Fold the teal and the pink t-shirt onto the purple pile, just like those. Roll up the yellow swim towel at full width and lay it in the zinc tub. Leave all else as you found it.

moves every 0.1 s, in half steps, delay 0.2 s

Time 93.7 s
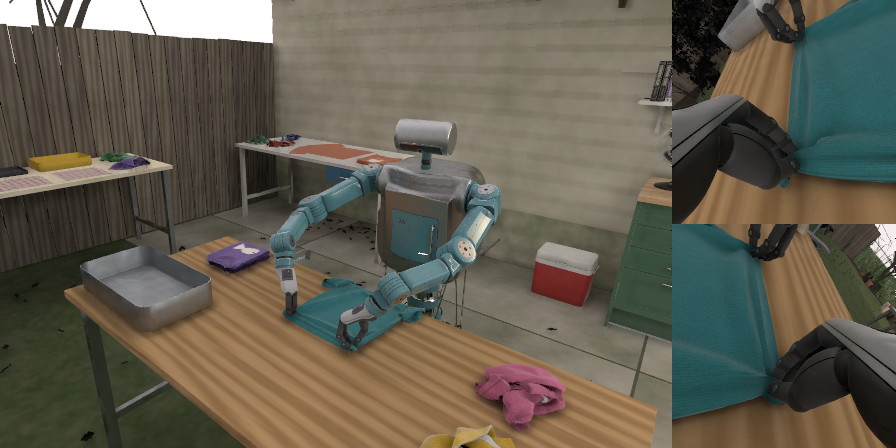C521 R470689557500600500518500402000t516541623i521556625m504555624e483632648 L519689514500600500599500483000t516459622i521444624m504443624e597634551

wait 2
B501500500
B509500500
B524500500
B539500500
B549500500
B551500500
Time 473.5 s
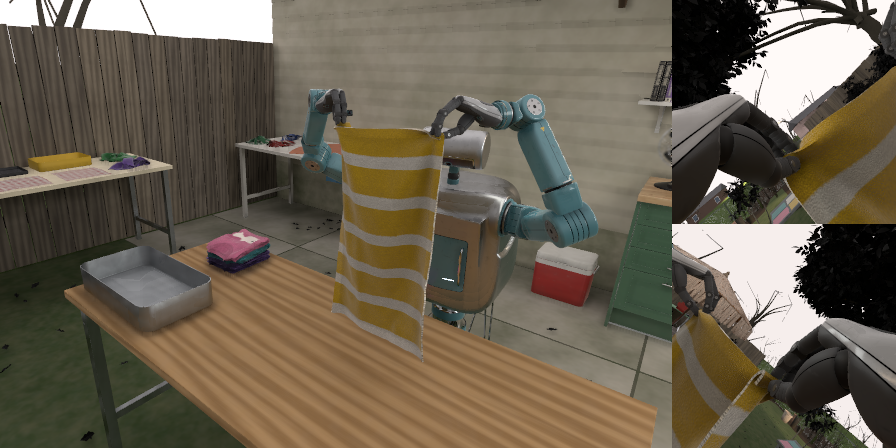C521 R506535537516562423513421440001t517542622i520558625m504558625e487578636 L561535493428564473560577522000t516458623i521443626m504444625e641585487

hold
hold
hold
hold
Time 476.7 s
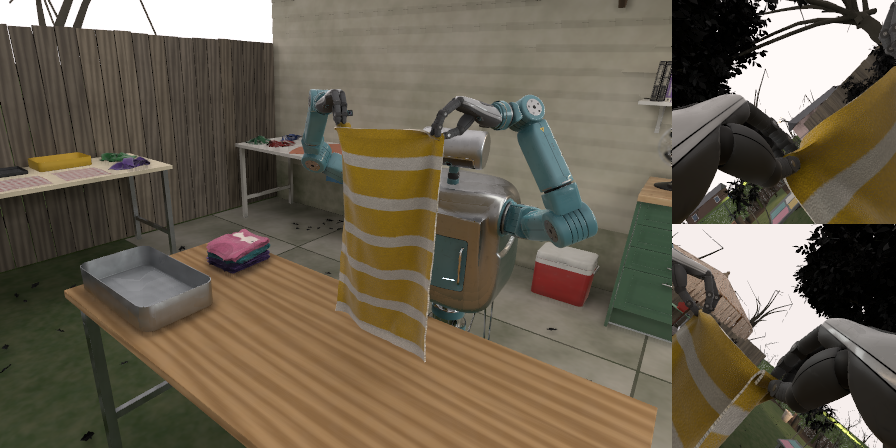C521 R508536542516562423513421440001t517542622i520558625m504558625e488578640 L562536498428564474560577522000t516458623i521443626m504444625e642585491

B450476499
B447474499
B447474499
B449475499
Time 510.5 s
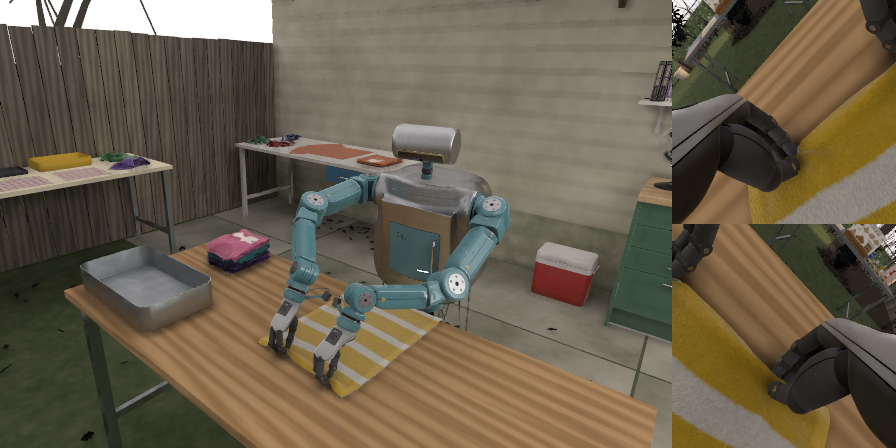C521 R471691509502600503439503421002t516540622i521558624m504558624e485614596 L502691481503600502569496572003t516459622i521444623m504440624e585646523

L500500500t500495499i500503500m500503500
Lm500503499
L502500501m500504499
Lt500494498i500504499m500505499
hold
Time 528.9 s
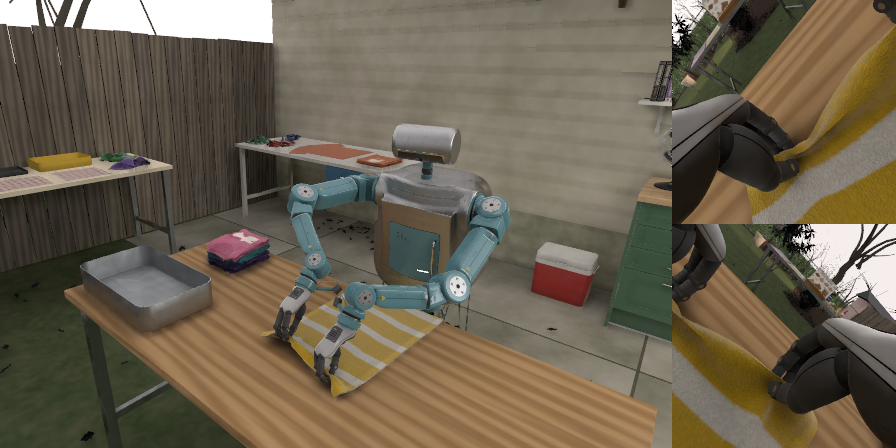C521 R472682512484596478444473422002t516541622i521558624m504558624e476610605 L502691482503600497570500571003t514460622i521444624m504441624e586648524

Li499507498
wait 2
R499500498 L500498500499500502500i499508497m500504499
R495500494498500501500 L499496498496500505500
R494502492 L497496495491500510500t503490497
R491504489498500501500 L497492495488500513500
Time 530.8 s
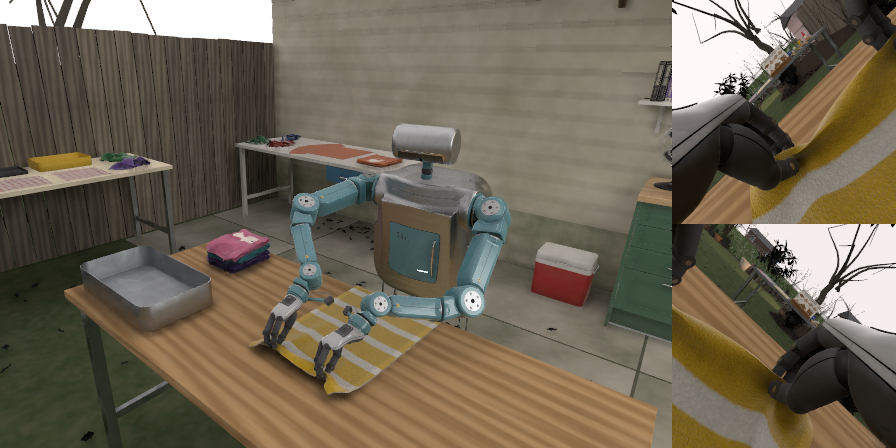C521 R465683503475590464449456426002t516541622i521558624m504558624e478619604 L499685477469590470564543563002t514460622i521443625m504441625e600661526

R516488517494498505500 L509492511494500507500e520510502
R517488520495500503500 L509492511496500505500
R514488517i499493498 L508494509
R511492514498500501500t500507498 L507498506m500504498
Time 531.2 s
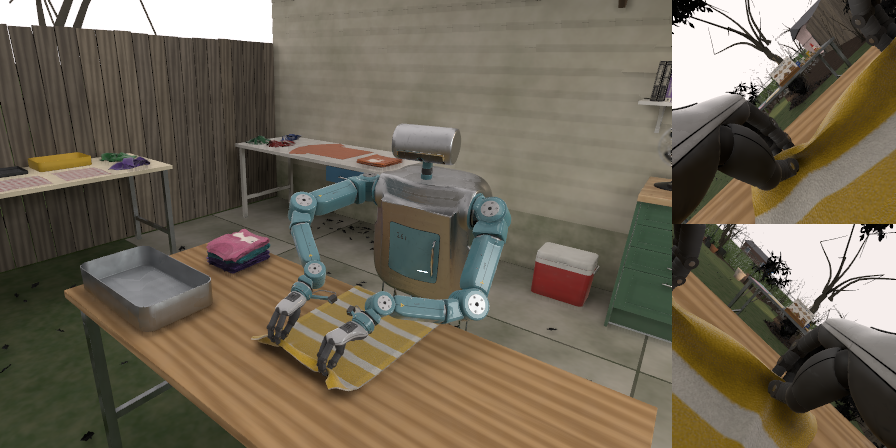C521 R468680507472587459452451428002t516542622i521559624m504559624e475618607 L501683480464587465562550561002t514459622i521443625m504441625e604664527

L503498503
hold
Rm500496499
hold
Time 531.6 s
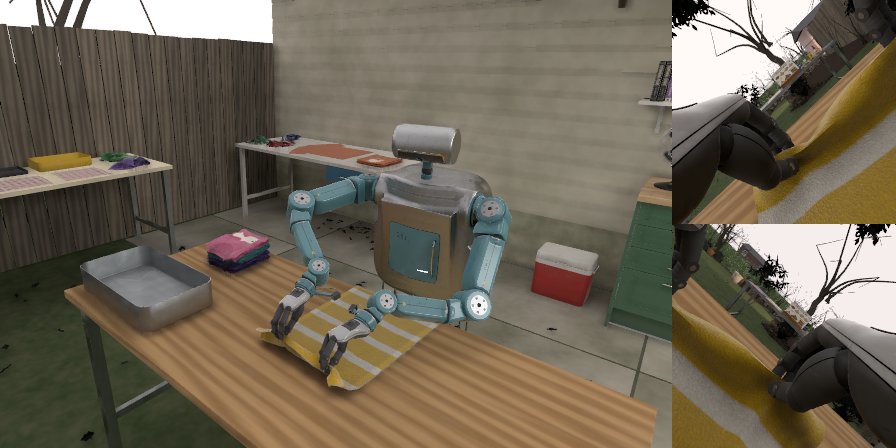C521 R469679508472586458452450428002t516542622i521559625m504558624e474618609 L501683480464587465562550561002t514459622i521443625m504441625e605664527

Rt500508497
Ri500492497
hold
hold
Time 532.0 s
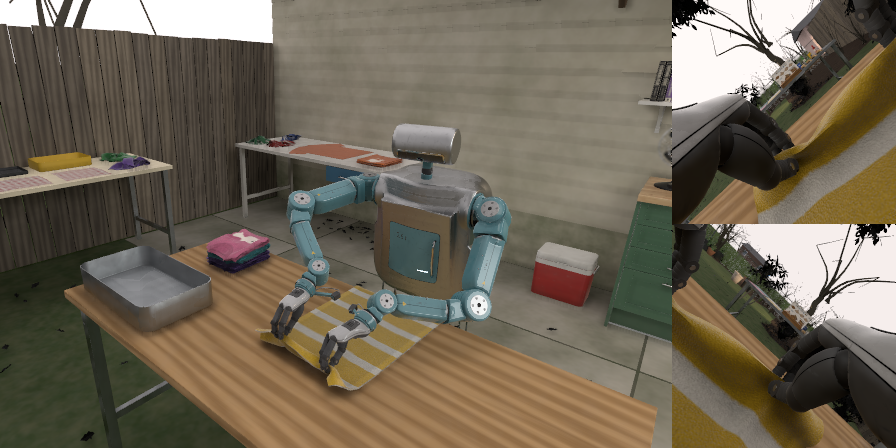C521 R469679508472586458452450428002t516542622i521559625m504558625e474618609 L501683480464587465562550561002t514459622i521443625m504441625e605664527

hold
hold
hold
hold
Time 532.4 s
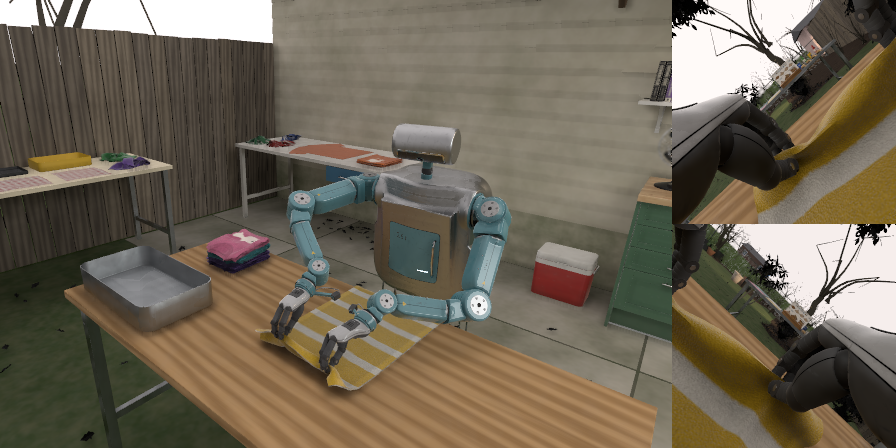C521 R469679508472586458452450428002t516542622i521559625m504558625e474618609 L501683480464587465562550561002t514459622i521443625m504441625e605664527

hold
hold
hold
hold
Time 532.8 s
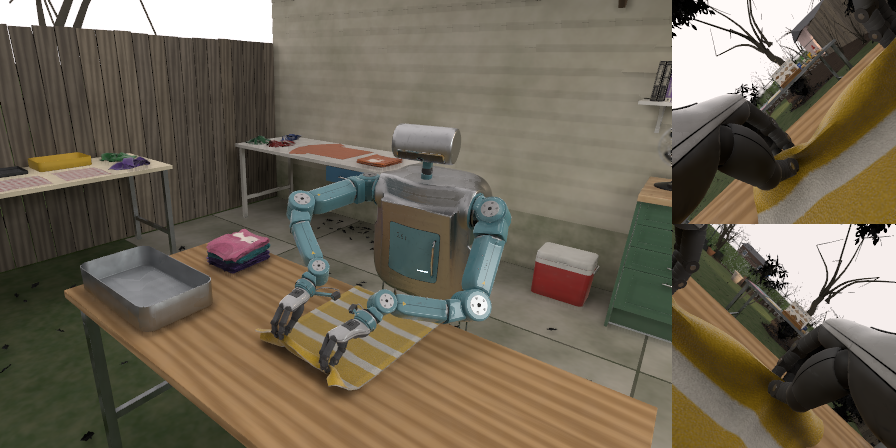C521 R469679508472586458452450428002t516542622i521559625m504558625e474618609 L501683480464587465562550561002t514459622i521443625m504441625e605664527

hold
R503500505 L503500503498500501500
R506502508498498501500 L506500508497500503500
R511504514494498505500 L509498511494500505500
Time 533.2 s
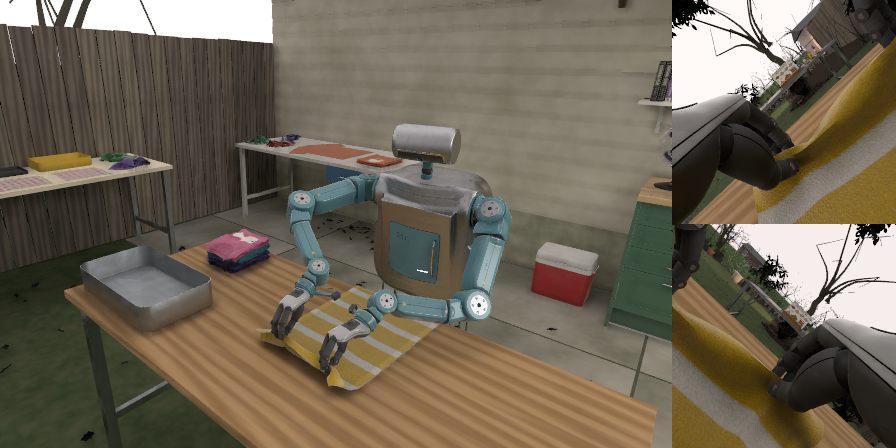C521 R469679509472586458452450428002t516542622i521559625m504558625e474618609 L501683480464587465562550560002t514459622i521443625m504441625e605664527

R514506517493500504500 L512498514494500507500
R515506519493502504500 L516500517494500507500
R517508520492500506500 L515500519494500507500
R517512520493500504500e498512508 L513502519494500507500
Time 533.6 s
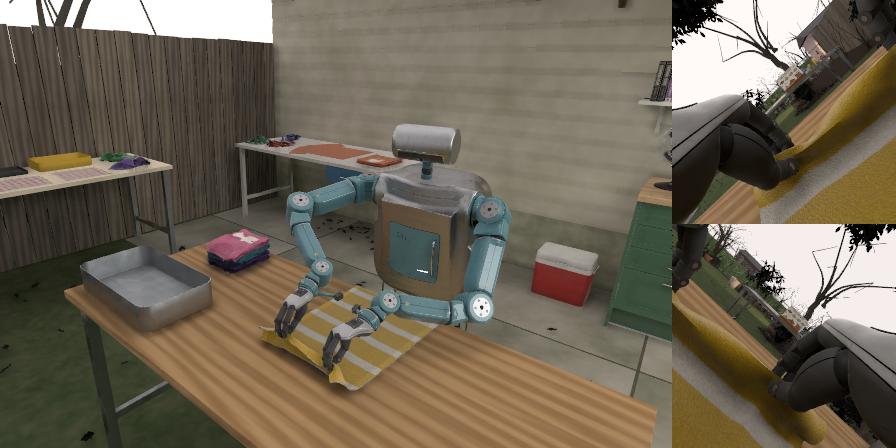C521 R472680512470584454454445430002t516542622i521559625m504558625e473620611 L504683483461584462560555558002t514459622i521443625m504441625e609668529

R513514519494500505500 L514504517494500505500
R512516516495500503500 L514508515494500505500
R512520514495500503500 L512514514
R509520511 L509516513497500503500
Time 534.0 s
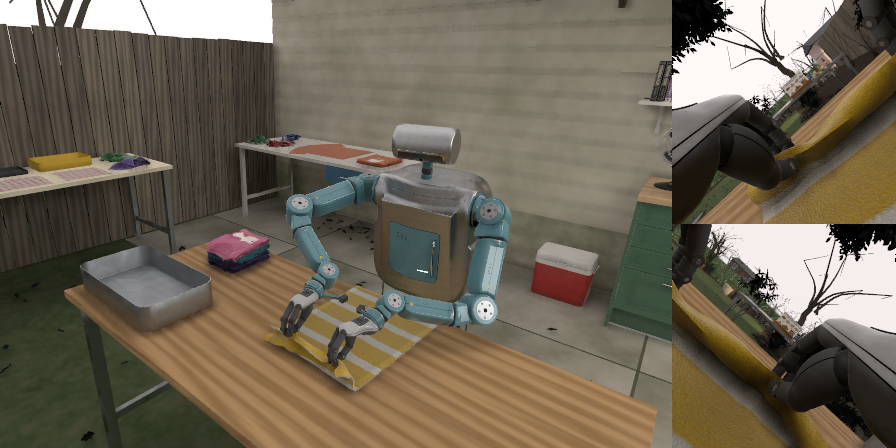C521 R475683515467580450456440433002t516542622i521559625m504558625e473623613 L507683487457580458558560556002t514459622i521443625m504441625e613671533

R508518509498500501500 L508516509
R507514506 L507514506
R505510506 L503508503
R501506502 L501504502
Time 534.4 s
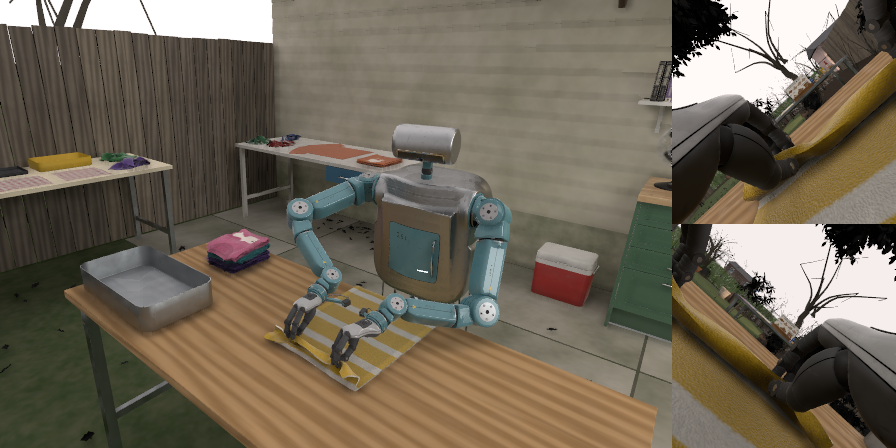C521 R477686517466579449456439434002t516542622i521559625m504558625e473627614 L508687489456579457557561555002t514459622i521443625m504441625e615673535

hold
L500500500499500502500
L500500500
hold
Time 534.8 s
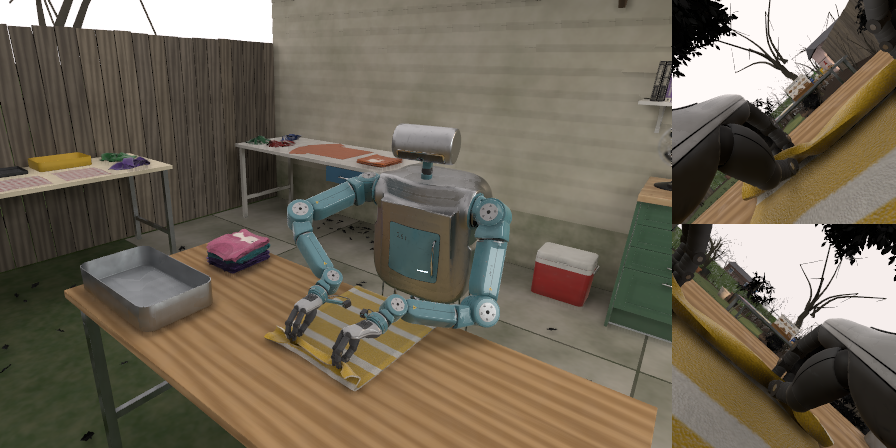C521 R477687518466579449456439434002t516542622i521559625m504558625e473627614 L509687489456579457556562555002t514459622i521443625m504441625e615674536

hold
hold
hold
hold
R498500499
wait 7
R501498498
R499496498 L498498499
R499496498t500506498i500493498 L499496498501500498500t502492497i500508497
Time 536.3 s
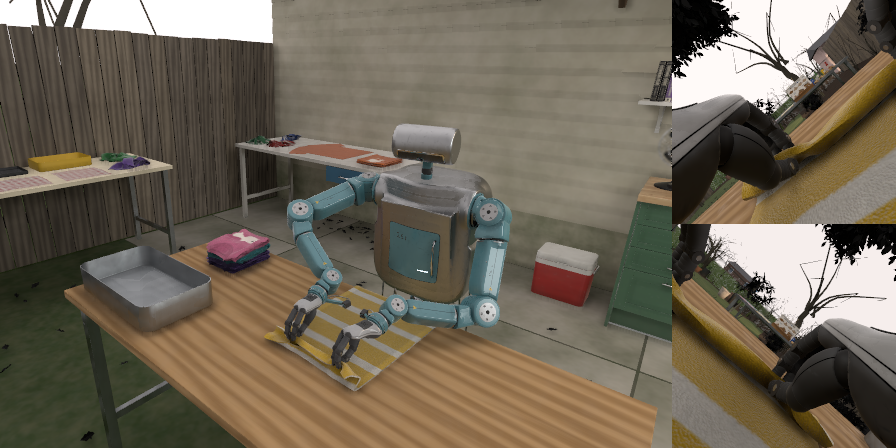C521 R477687518466579449456439434002t516542622i521559625m504558625e473627614 L509687489456579457556562555002t514459622i521443625m504441625e615674536

R497496497t500501500i500496499m500499499 L499496498t502498500i500504499m500502500
R497496495502500501500t499492501i500502500m500503500 L499498498t501507502i500497500m500497500
R497496495502500499500t499489502i500504500m500505500 L497498497502500499500t501510502i500495500m500496500
R497498495t499488502i500506501m500506501 Lt501511501i500492500m501494500
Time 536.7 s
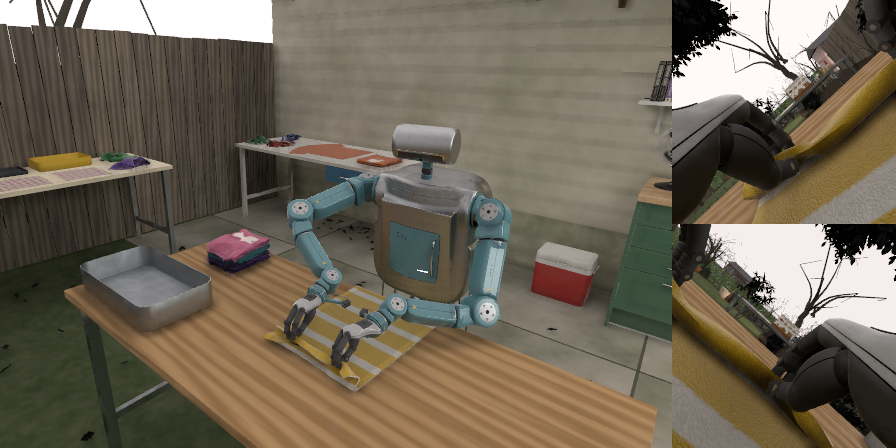C521 R476686517466579449456439434004t516540623i521559625m504559625e473627613 L508687489456579457557561555005t514461623i521442625m504441625e615673535

R497498495502500499500i500505501m500505500 L497498497502500499500t501509501
R497498495502500499500t500495500i500505500m500504500 L497498497503500497500t500505500i500495500m500496500
R497498495503500497500t500496500i500504500m500504500e500486494 L497496497503500497500t500504500i500496500m500496500
R497498495505500497500e500486494 L497498497503500497500t500504500i500495500m500495500
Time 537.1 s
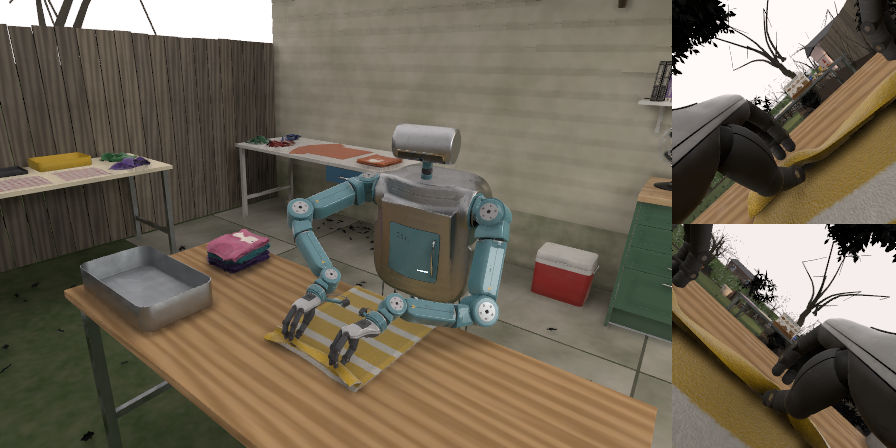C521 R476686516467581451455441433023t515528625i521566625m504566625e473626613 L508686488458581459558559557024t515473624i521434625m504434625e614672534

R495496494505500497500t500495500i500504500m500504500e499488496 L495498494504500495500t500504500
R495498494506500495500i500504500m500504500 L495496494504500495500t500504500i500496500m500496500
R495498494507500496500t500495500i500505500m500505500 L495496496506500495500t500504500i500496500m500496500
R496498493507500496500 L495498496506500493500t500505500i500495500m500495500
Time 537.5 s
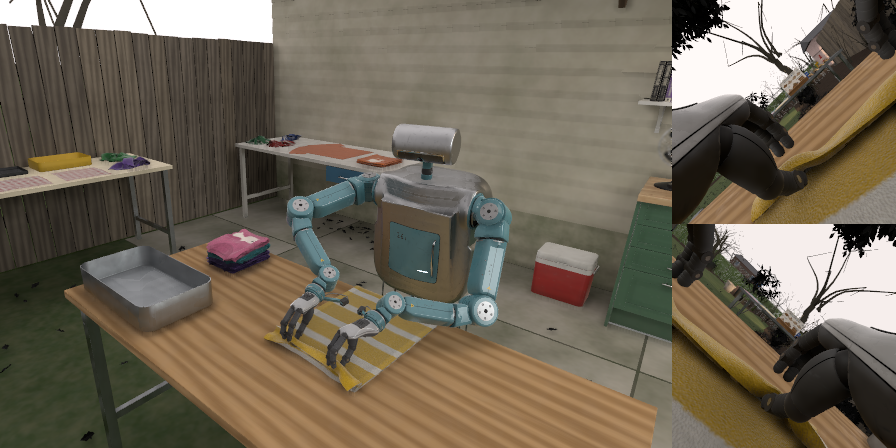C521 R475685515469583453454444431031t515524624i521570625m504570625e473623612 L507686487460583461559556558032t515477624i521429625m504430625e612671532

R496498493507500496500t500495500i500505500m500505500 L493498494506500493500t500505500m500496500
R496498493506500493500 L493498494506500493500t500505500i500496500m500496500
R497498495506500495500t500495500i500504500m500504500 L495498496506500493500m500497500
R497500495505500497500i500503500 L495498496506500495500t500503500i500497500m500497500
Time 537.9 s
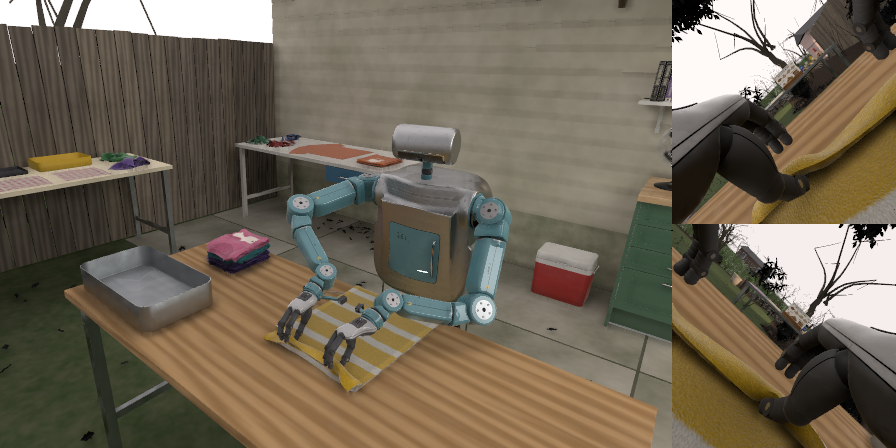C521 R474685514472586458452450428042t515519624i521575625m504576625e473621611 L506685486464586465562550560043t515482624i521424625m504424625e610669530

R497502497505500497500t500497500m500502500 L497498497
R499500498 L499498498502500499500
Ri500501500
R500500500
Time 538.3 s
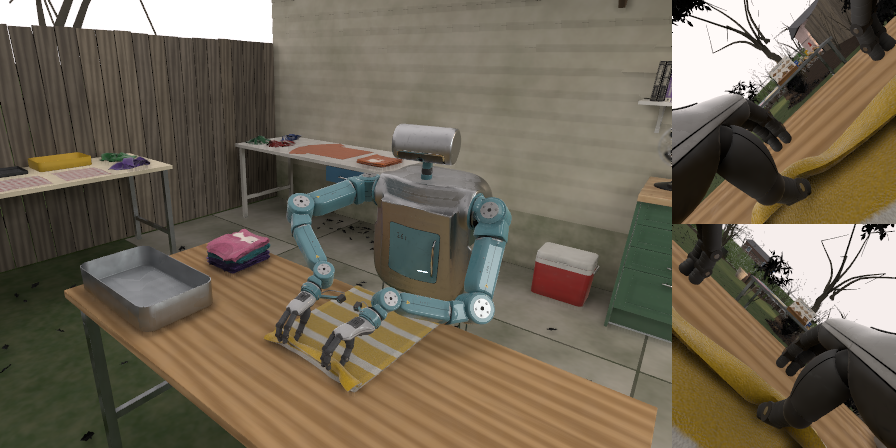C521 R474685513474588461451453427048t515515624i521578625m504578625e474620610 L505685486466588467563547562049t515485624i521422625m504421625e608668529

hold
hold
R500500500502500499500 L500502500502500499500
R500502500507500496500 L500504500506500495500
R500504500511500493500 L498504499509500490500e491484487
